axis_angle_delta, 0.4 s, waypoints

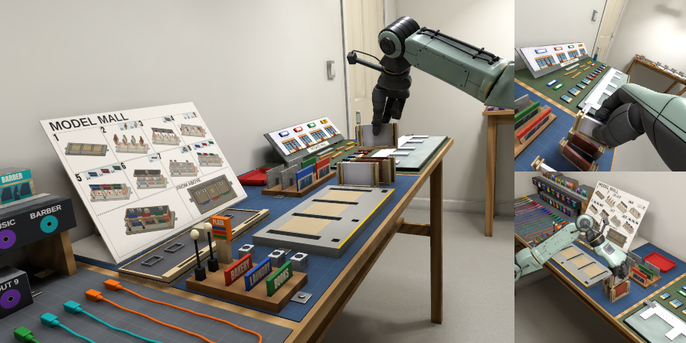R 455 -401 146, 25 -10 -96, -26 -96 3, 0, tips 19 47 148, 30 67 150, 8 66 149, -14 51 67. Base. Camera 523 670 281, 24 -95 -21, -97 -23 -10

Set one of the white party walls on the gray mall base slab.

position: 6.9 14.9 -1.0; rotation: -0.20 0.10 -0.97 3.1; gripper: 0.0; thumb: 0.1 1.2 -0.4; index: 0.0 -0.6 -0.2; middle: 0.0 -0.5 -0.2; ring: 0.0 0.0 0.0
base: 0.0 0.0 0.0
